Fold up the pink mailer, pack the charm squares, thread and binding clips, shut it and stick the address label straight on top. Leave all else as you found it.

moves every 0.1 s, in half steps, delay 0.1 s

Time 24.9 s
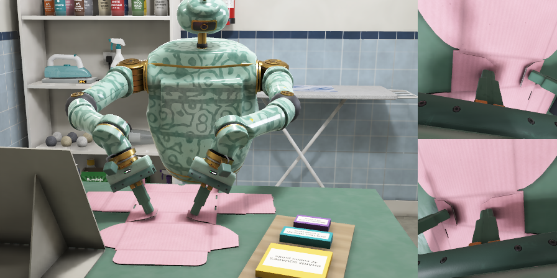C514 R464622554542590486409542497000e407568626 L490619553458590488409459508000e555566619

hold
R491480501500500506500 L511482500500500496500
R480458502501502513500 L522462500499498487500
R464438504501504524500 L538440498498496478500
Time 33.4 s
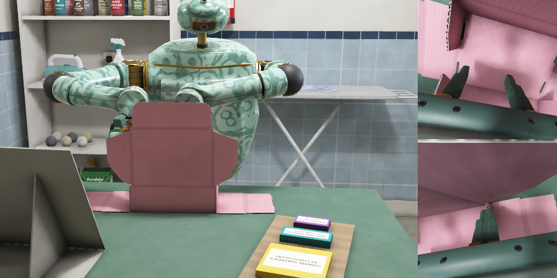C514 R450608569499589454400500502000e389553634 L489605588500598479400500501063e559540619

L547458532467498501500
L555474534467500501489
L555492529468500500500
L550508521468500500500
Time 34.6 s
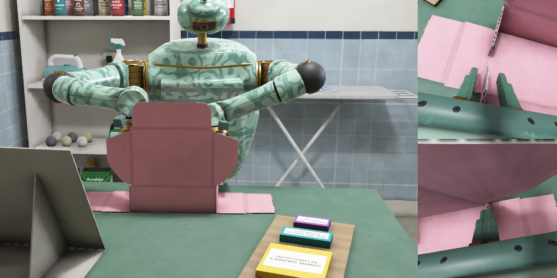C514 R450608569499589455400500502000e389553634 L505614592500576435400500500036e571544620

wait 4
L500502496
hold
L499502497
hold
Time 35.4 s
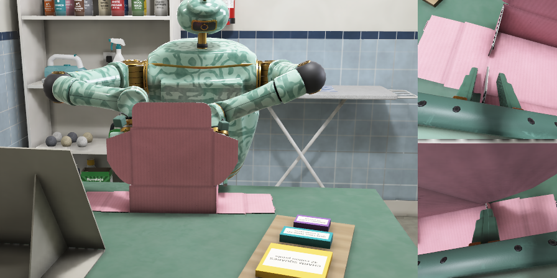C514 R450608569499589455400500502000e389553634 L505615592500576436400500500036e572544620

hold
L502516490500502500500
L505528483500506500500
L504520474
L500504468503502499500
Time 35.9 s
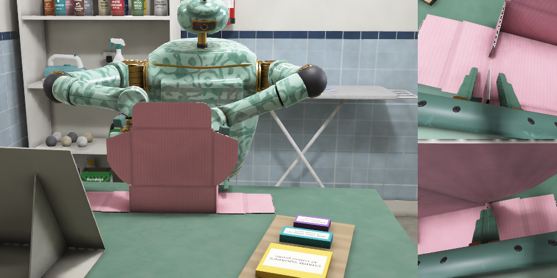C514 R450608569499589455400500502000e389553634 L506618589498576435400500503036e573547620

L497496464
L496498462502500501500
L496502457502500501500
L497506455
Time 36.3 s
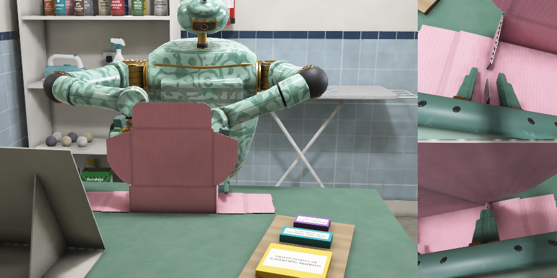C514 R450608569499589454400500502000e389553634 L506617581498578437400500503036e573548620

L497510460502500501500
L499512467
L498512473500500500500e492502499
L498510480e490502498
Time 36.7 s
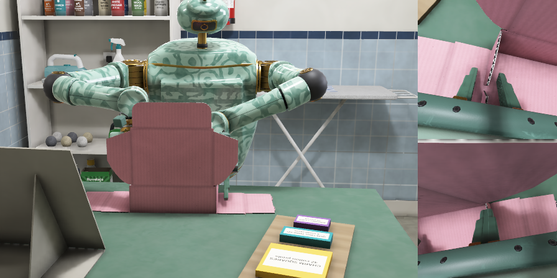C514 R450608569499589454400500502000e389553634 L505619574498579438400500503036e572549620

L499506487500500500500
hold
hold
hold
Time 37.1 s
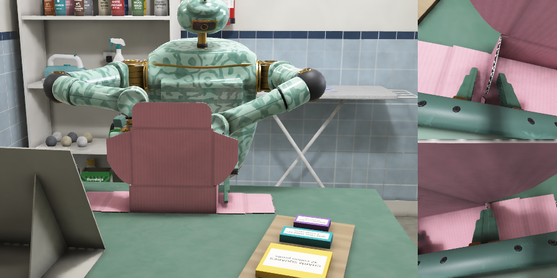C514 R450608569499589454400500502000e389553634 L505620573498579438400500503036e572549620

L498502499500500500465
hold
hold
hold
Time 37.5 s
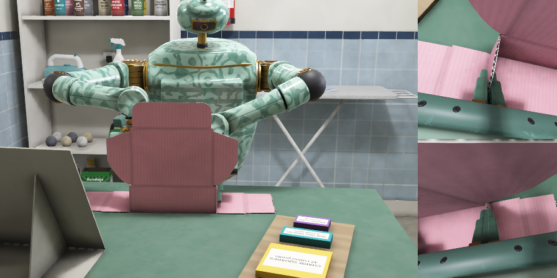C514 R450608569499589454400500502000e389553634 L505620573498579438400499503003e572549620

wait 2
R491486522515498491500
R484458543523494481500 L505502498
R486452549513490475500 L522502500
R492470540499488471500 L543500500
